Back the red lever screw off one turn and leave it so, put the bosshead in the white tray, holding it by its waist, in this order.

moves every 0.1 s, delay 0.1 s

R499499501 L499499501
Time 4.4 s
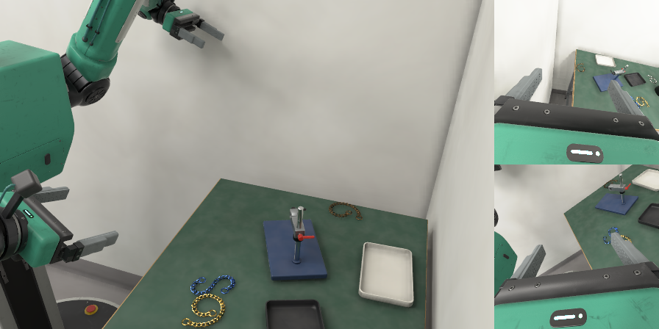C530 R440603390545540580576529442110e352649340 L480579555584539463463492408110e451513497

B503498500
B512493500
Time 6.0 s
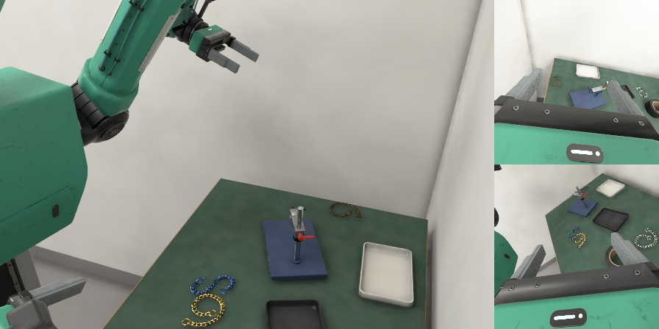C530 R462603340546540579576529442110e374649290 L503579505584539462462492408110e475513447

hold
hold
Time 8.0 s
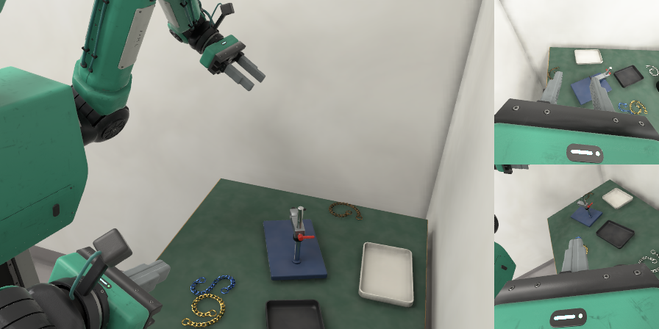C530 R479596357540541582582524448000e397642296 L510590492573556461449507415046e463510435

R532493537498495497500e539489523 L511520475511510506500
R533498538498495497500 L511520475511510507500e503520469
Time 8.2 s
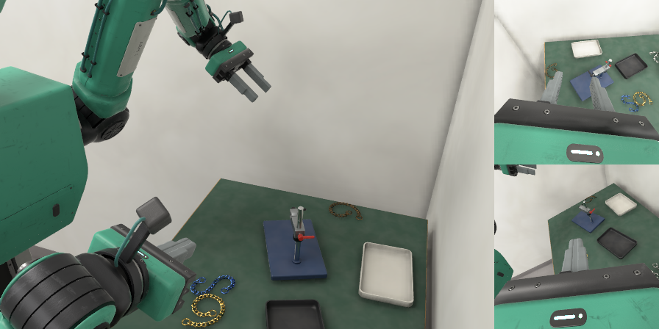C530 R485595363538541583584522450000e401640298 L512593488568561460443510418046e464513431

R533502538499495497500 L510519476510511507500e498514474
R532507537499495496500 L510519477510511506500e498515476
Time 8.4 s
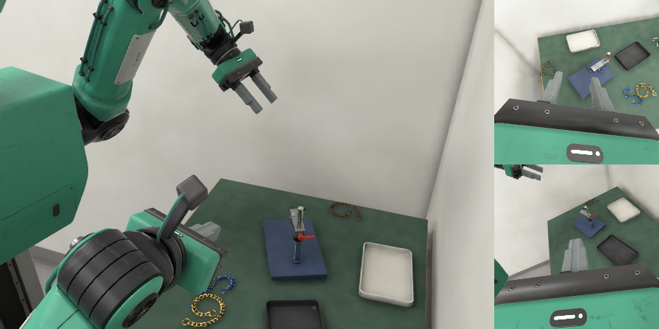C530 R494595373535542584587520454000e412637307 L515599481560570460434514426046e464518422

R531513536498494496500 L509518477510511506500
R531519534498494496500 L509518478509512506500
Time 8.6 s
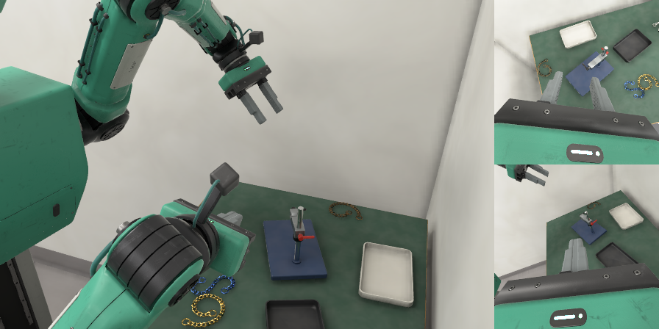C530 R501598381532542585589517458000e418636312 L518604476553575461428516433046e464522416

R529524532499494496500 L508517479509512506500
R526529530499494496500 L507516481509512506500
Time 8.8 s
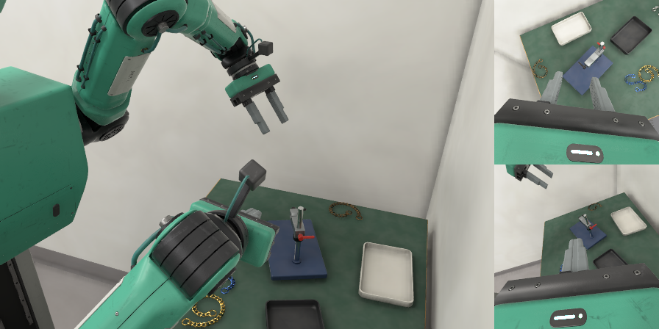C530 R507602387529542586591514462000e421636315 L519607472548579461423516439046e465524414

R524533528499495496500 L506514483508512506500
R522536525499495496500 L505513485507513506500
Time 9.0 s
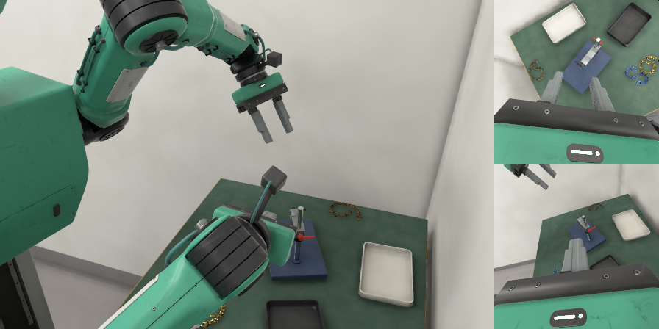C530 R513608393526542587593512466000e424637321 L521611468540584463417517447046e465528409

R521539524499495497500 L504513486507513506500
R520539524499495497500e509507528 L503513486507513507500
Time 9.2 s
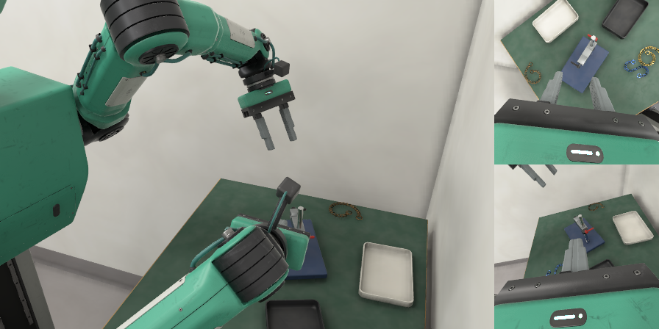C530 R518617399524542588595509470000e426638326 L522614465533587463411515457046e466532407

R519538524499494496500e510505529 L503513486506512507500
R517538524499493495500e511501529 L504514486505511506500e503510494
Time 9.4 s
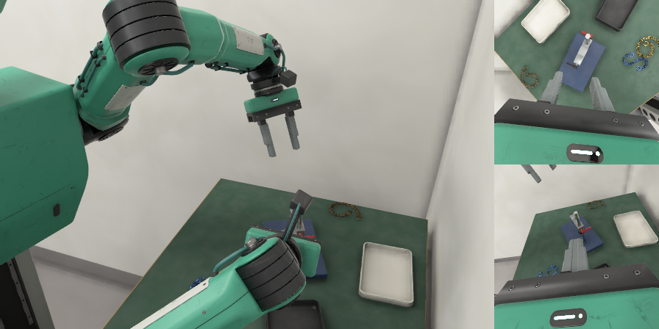C530 R522625404521542588596507474000e428640332 L523617462524591465407512466046e466535404

R516536524499494496500 L505516485504510504500e500501499
R515533523499496497500 L507521481503509504500e500495504
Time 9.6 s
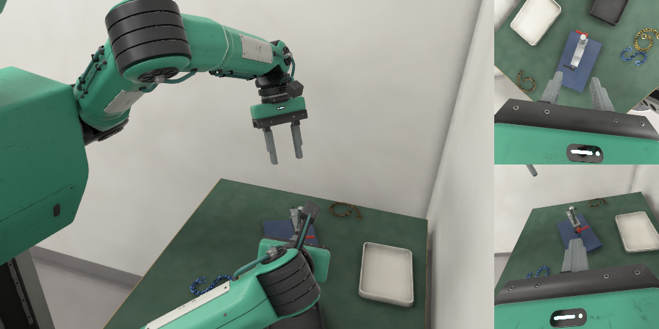C530 R528636411516542589598503481000e432640341 L525622458516593467403508476046e467537403

R513531523 L508526479503508504500e502493508
R512530523499499499500 L507528481503509504500e506494509
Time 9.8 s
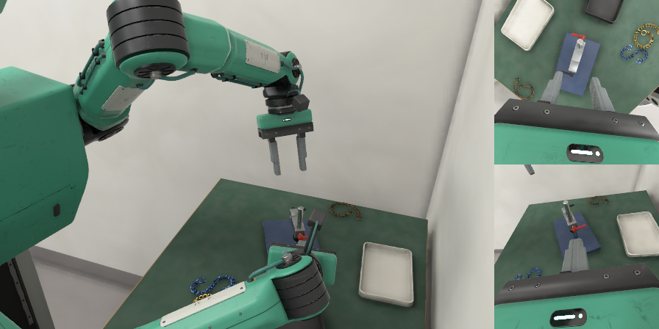C530 R531643416515542589598502482000e433640347 L527628453511594468402505482046e467535405

R509526522499498499500e509491520 L504526485503509504500e510503505
R505519518e507490512 L501519490502508504500
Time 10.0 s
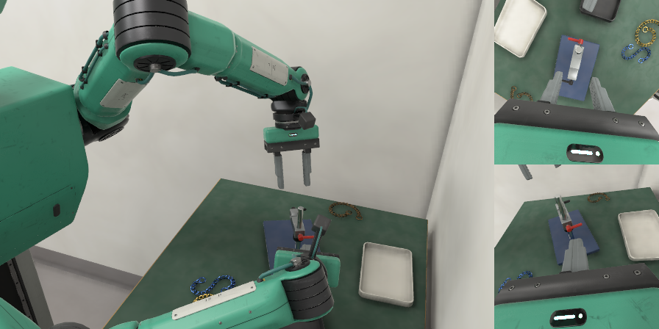C530 R533648420514542589599501484000e434639350 L528633450507595469401503488046e468534406

R502512511500499499500 L499512495501505503500
R500504505 L497505498501502501500
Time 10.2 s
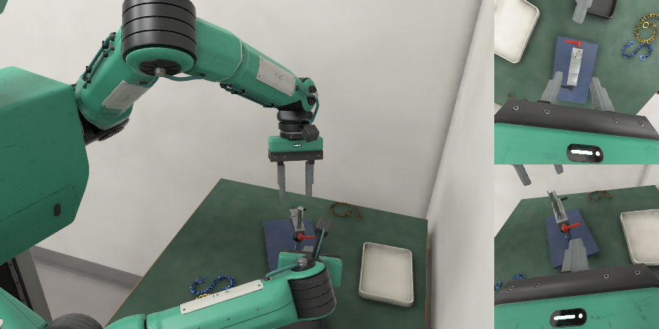C530 R534652423514543589599501485000e436638352 L529637449502595470400500493046e470536406

R498499502500500499500
hold
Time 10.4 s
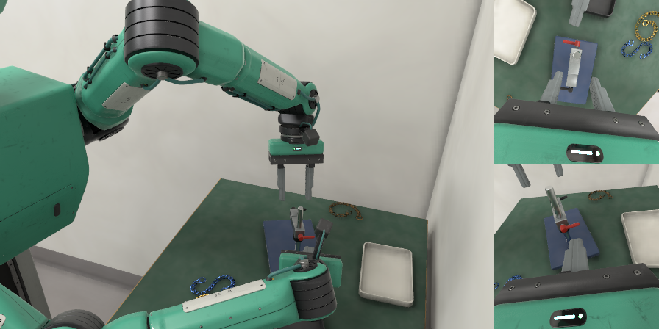C530 R534653424513542590599500485000e436637354 L528638448501596471400500494046e471537405

L499498500
R499499499
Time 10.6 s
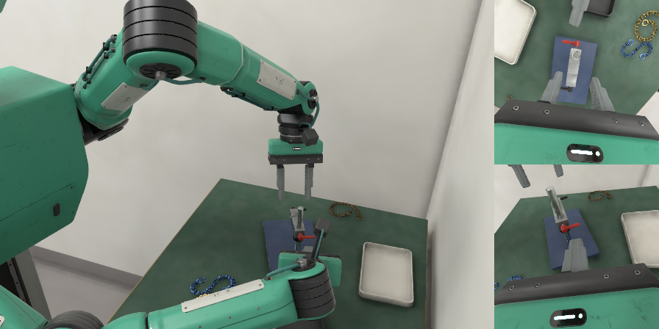C530 R534653424514542590599500485000e436637354 L528637448502596471400500494046e471537405

hold
L498498500
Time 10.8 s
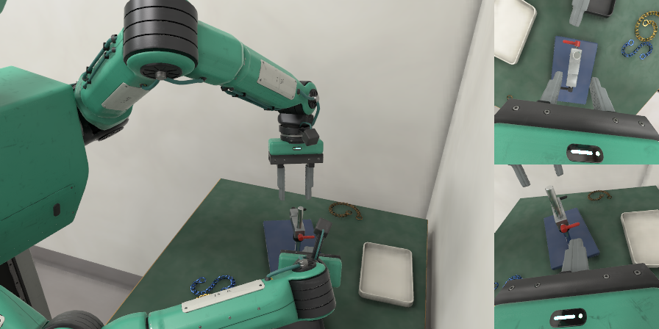C530 R534653424514542590599500485000e436637354 L528638448501596471400500494046e471537405

hold
hold
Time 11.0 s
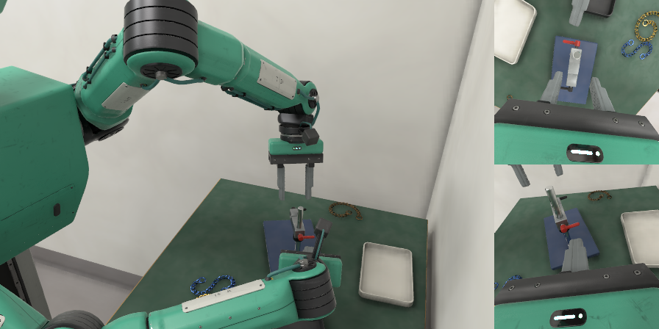C530 R534653424514542590599500485000e436637354 L528637448502596471400500494046e470537405

hold
hold
Re503491491
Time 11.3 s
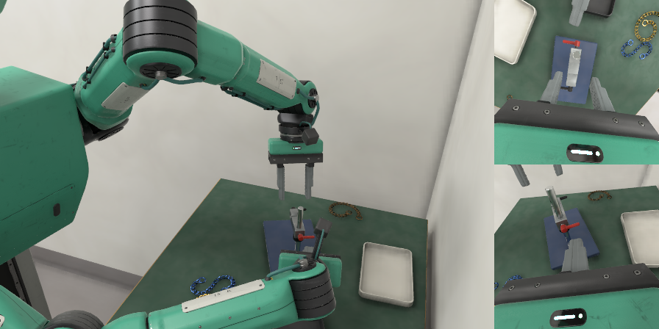C530 R534653424514542590599500485000e436637354 L528637448502596471400500494046e470537405

Re505484484
Re505481484
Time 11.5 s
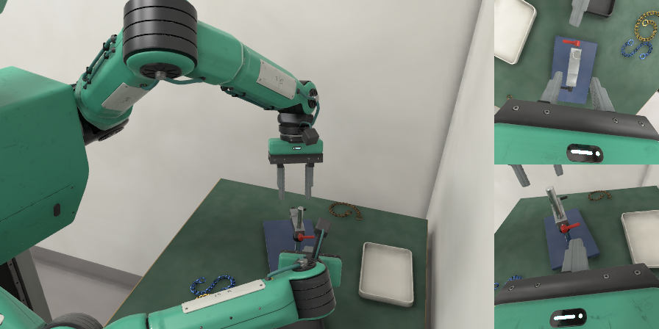C530 R534653424514542590599500485000e436636352 L528637449501596471400500494046e470537405

Re505482488
R498499500e505482490
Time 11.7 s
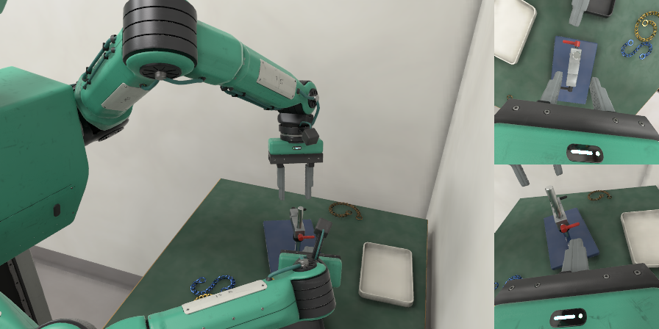C530 R534653424514542590599500485000e437632348 L528637448502596471400500494046e470537405

Re505481491
Re505480492
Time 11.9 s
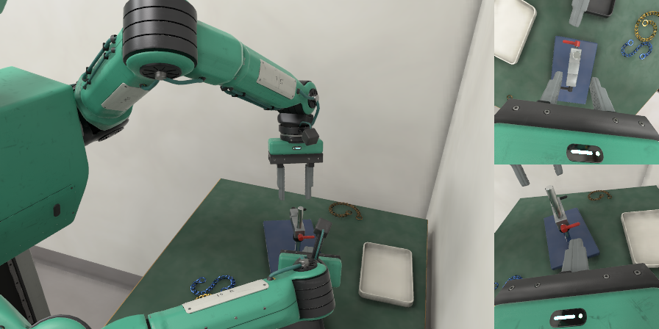C530 R534653424514542590599500485000e439626344 L528637448502596471400500494046e470537405

R499499500e504482496 L499500499
R500500503e504489504 L500505498
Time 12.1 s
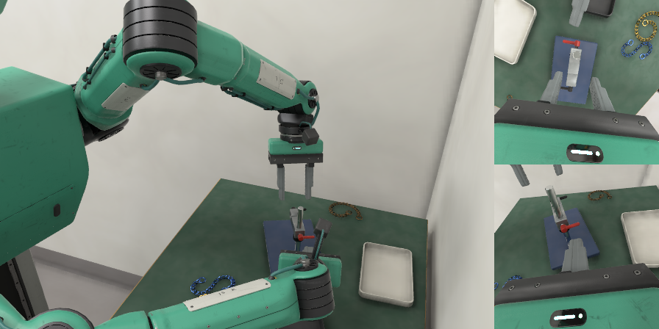C530 R534653424514542590599500485000e440622342 L528637448502596471400500494046e470537405

R501502508 L501512497
R503504512500501500500 L502519497
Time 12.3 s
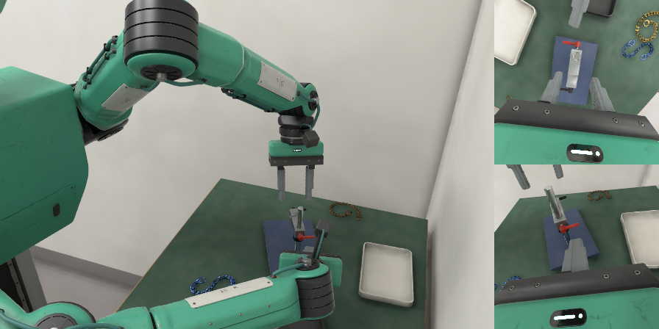C530 R535653425514542590599500485000e440621343 L528639448502596471400500494046e471538405

R503505514 L502521496499499499500
R502504513 L501520495
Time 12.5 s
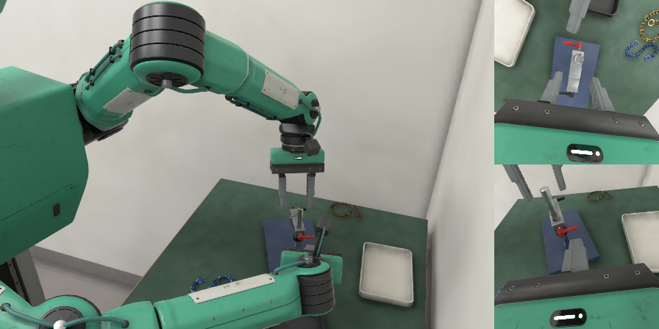C530 R536654428514542590599500484000e441622346 L529644447502596471400500494046e473540405

R500503512 L500517494
R500503509 L499514494
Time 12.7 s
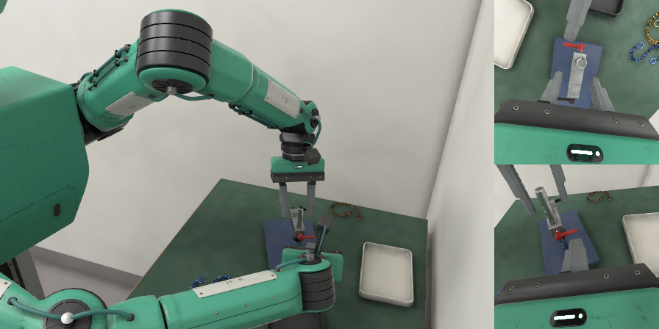C530 R537656431514542590599500484000e441622349 L530648446502595470400500493046e475542405

R499503508 L498512496
L499506498
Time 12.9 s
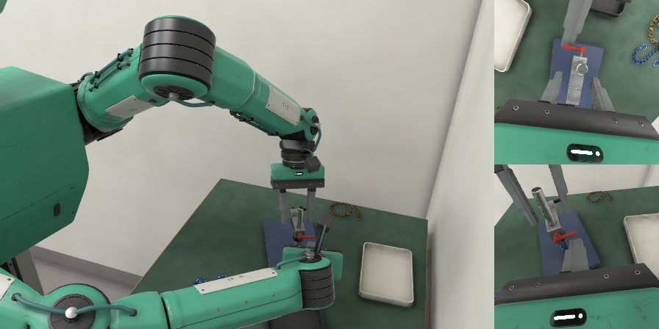C530 R537657433514542590599500484000e442622351 L530652445502595470400500493046e476544404

hold
hold
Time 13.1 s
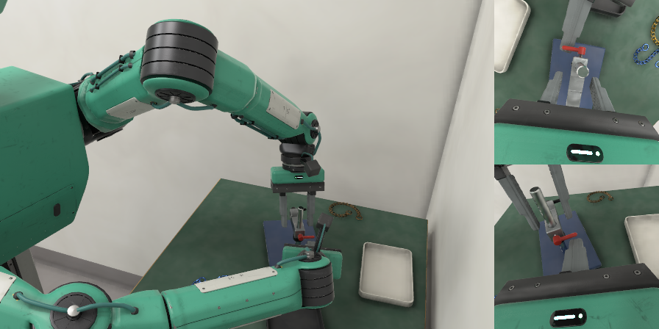C530 R537657434514542590599500484000e442622353 L530653445502595470400500493046e477545404

hold
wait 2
R497497500
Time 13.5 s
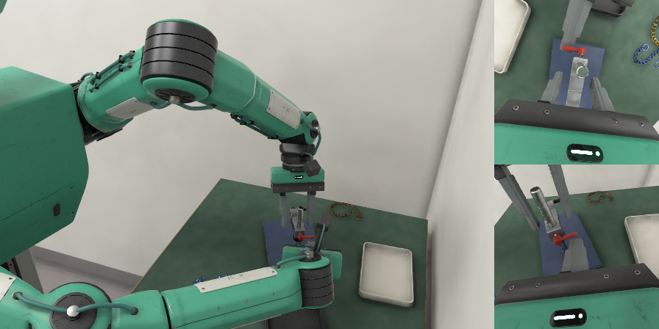C530 R537657434514542589599500484000e442622352 L530653445502595470400500493046e477545404

hold
hold
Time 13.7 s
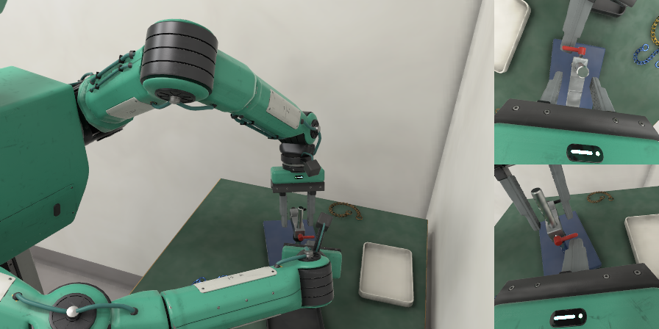C530 R537657434514542590599500484000e442622352 L530653445502595470400500493046e477545404

hold
R500496500 L498500501501500500460
R502494501500499500500 L498501502501500500460
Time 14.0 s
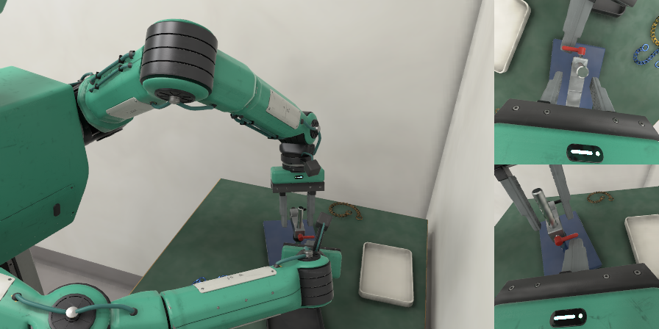C530 R537657434514542589599500484000e442622352 L530653445502595470400500493046e477545404

R502492502 L499500501501500500460
R501492502 L499499501500500500474
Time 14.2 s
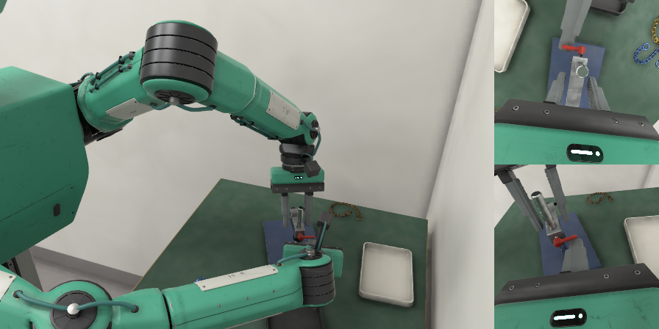C530 R538655434514542590599500485000e443621354 L530653445502596471400500493022e477546403

R500491500
R499488501500500500500
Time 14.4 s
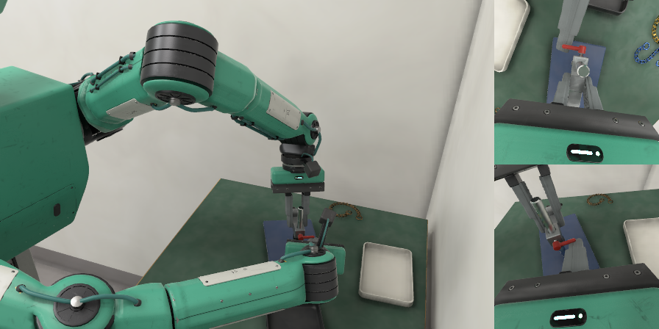C530 R538655434513543589599500485000e443620355 L530653445502596471400500493021e477546404

R498487501
R497488501
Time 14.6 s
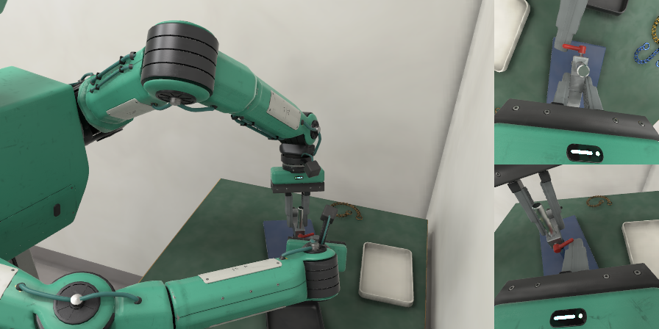C530 R539652434513543589599500485000e443619355 L530653445502596471400500493021e477546404

R495486500
R492486499
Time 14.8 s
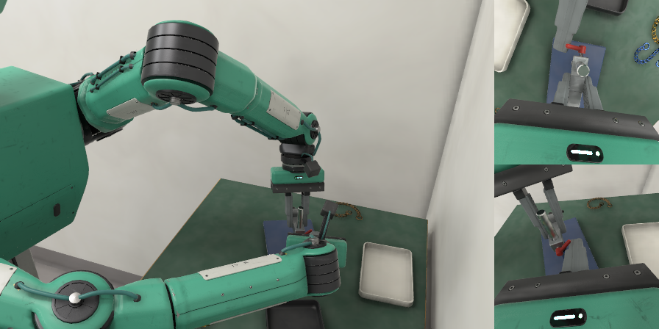C530 R538650434513543589599500485000e443618354 L530653445502596471400500493021e477546404

R489488499
R486490499
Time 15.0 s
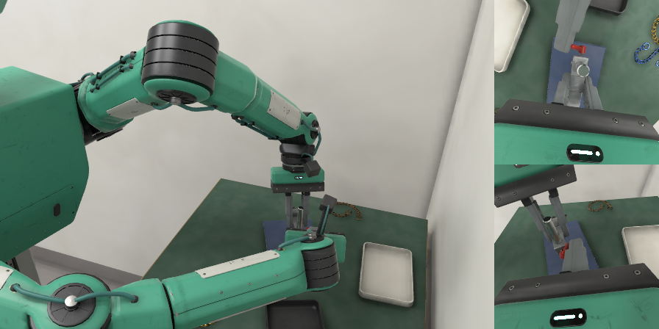C530 R537647434513543589599500485000e443617351 L530653445502596471400500493021e477546404

R483493500
R482496500
